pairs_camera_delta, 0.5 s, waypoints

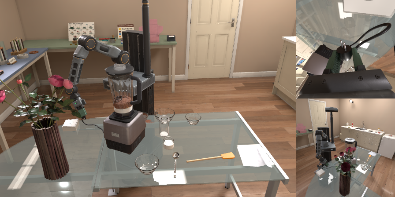R -448 109 1619, 42 90 7, -13 -2 99, 34. Base. Camera 927, -3 -89 -45

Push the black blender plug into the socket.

position x=-47 y=+4 z=+6 rotation rx=-5.6 ry=+29.0 rz=-14.7 grip=-33 | base forward=+0 left=+0 turn_left=+0.0
